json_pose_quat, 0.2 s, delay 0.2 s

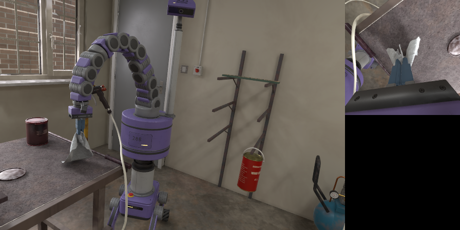R 476 -218 963, 0 -2 -100, 74 -67 1, 5. Base. Camera 1438 318 1351, -96 -10 -24, -13 98 11
{"arm": {"position": [0.476, -0.218, 0.963], "rotation": [0.007, 0.914, 0.406, -0.003], "gripper": 0.005}, "base": [0.000, 0.000, 0.000]}

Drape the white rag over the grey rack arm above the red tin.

{"arm": {"position": [0.469, -0.202, 1.016], "rotation": [0.052, 0.873, 0.485, -0.026], "gripper": 0.000}, "base": [0.000, 0.000, -0.001]}
